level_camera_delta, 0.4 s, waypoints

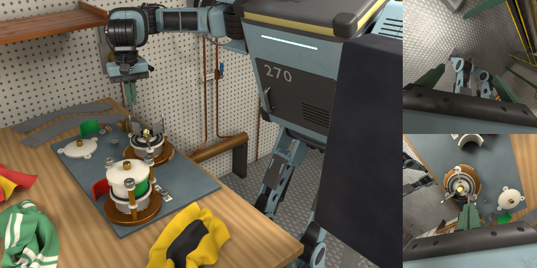R -222 486 1031, 0 100 1, -94 0 -34, 2. L 368 779 803, -26 95 15, -88 -30 37, 110. Base. Camera 1487, -1 51 86, 100 3 0

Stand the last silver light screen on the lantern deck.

R542541454499510499498 L500500500 B500500500
